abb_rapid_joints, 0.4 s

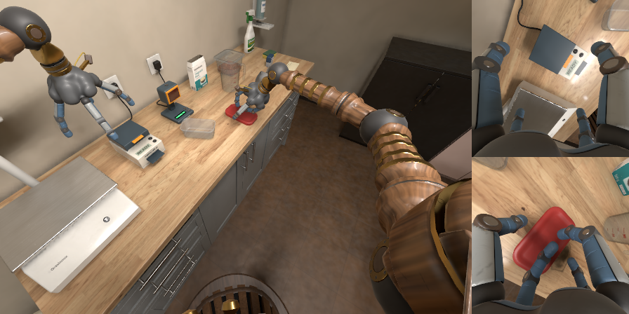R joints 43 74 -86 74 -96 58 -108, 912 -218 51, 38 39 -84, 71 -70 -1, 125, tips 0 -73 179, 33 0 179, 0 72 179, 8 0 163. L joints 57 96 -83 98 -86 89 -19, 733 336 240, 12 -3 -99, 48 -87 9, 195, tips 0 110 179, 110 0 179, 0 -110 179, -110 0 179. Torso joints 358. Camera 114 -15 686, 61 -13 -78, -20 -98 0
T_ROB_R: MoveAbsJ [43.0,74.1,-85.6,74.1,-96.5,57.8,-107.5], vmax, fine, tool0;
T_ROB_R: g_MoveTo 125.1;
T_ROB_R: Set_thumb [0.0,-72.5,179.1];
T_ROB_R: Set_index [32.5,0.0,178.9];
T_ROB_R: Set_middle [0.0,72.2,179.0];
T_ROB_R: Set_ring [8.1,0.0,162.5];
T_ROB_L: MoveAbsJ [56.6,96.2,-83.3,97.9,-86.3,89.1,-19.1], vmax, fine, tool0;
T_ROB_L: g_MoveTo 195.4;
T_ROB_L: Set_thumb [0.0,109.8,178.8];
T_ROB_L: Set_index [109.9,0.0,178.8];
T_ROB_L: Set_middle [0.0,-109.9,178.8];
T_ROB_L: Set_ring [-109.9,0.0,178.8];
Set_torso [357.8];

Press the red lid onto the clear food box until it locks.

T_ROB_R: MoveAbsJ [42.1,72.0,-86.7,71.6,-97.5,55.5,-109.1], vmax, fine, tool0;
T_ROB_R: g_MoveTo 124.7;
T_ROB_R: Set_thumb [0.0,-72.3,179.0];
T_ROB_R: Set_index [32.3,0.0,179.0];
T_ROB_R: Set_middle [0.0,71.8,179.0];
T_ROB_R: Set_ring [8.0,0.0,162.6];
T_ROB_L: MoveAbsJ [56.7,96.2,-83.3,98.0,-86.3,89.1,-19.1], vmax, fine, tool0;
